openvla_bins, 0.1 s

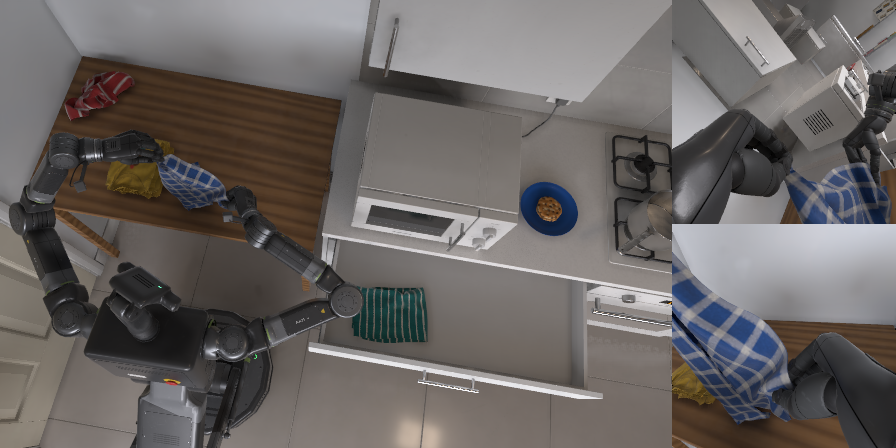R -346 -75 1502, -74 2 68, 16 -96 21, 0, tips 14 41 124, 21 51 126, 3 47 125, -13 47 122, -28 49 109. L -488 -175 1328, 58 15 80, -79 33 51, 0, tips 15 -51 119, 17 -57 125, 3 -53 124, -12 -49 122, -27 -52 109. Base. Camera 2441, 5 -34 -94

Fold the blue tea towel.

133 125 119 131 133 130 0 128 128 128 128 128 128 128 128 128 128 128 128 128 128 128 126 126 124 129 127 117 0 128 128 128 128 128 128 128 128 128 128 128 128 128 128 128 128 128 128
